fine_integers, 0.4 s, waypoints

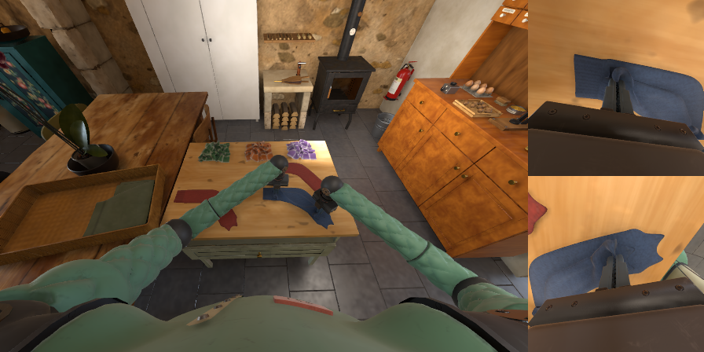R 578 -281 804, 0 0 -100, -85 -52 0, 3. L 702 -69 803, 0 1 -100, -6 -100 -1, 3. Base. Head 0 50. Camera 139 -4 1609, 64 0 -77, 0 -100 0
57752,-28053,80401,-27373,15382,51,299,70209,-6896,80303,-31331,900,-16,313,0,0,0,-15,8715

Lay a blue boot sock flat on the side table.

57077,-28506,80343,-27464,15292,47,1700,70248,-6113,80249,-31325,886,-18,1639,25,0,-2,-20,8717
